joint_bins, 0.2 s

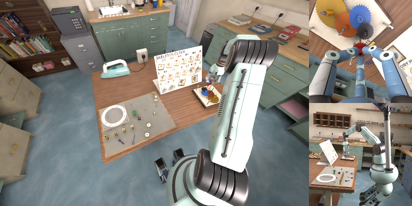R joints 47 44 67 7 63 -57, 407 -459 121, -1 -1 -100, 99 11 -1, 7, tips 0 -12 146, 11 6 146, -9 5 147. Torso joints 222. Base. Head -24 55. Camera 41 181 679, 52 -23 -82, -41 -91 0

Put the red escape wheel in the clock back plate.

128 131 126 128 127 128 0 128 128 128 128 128 128 128 128 128 128 128 128 128 128 128
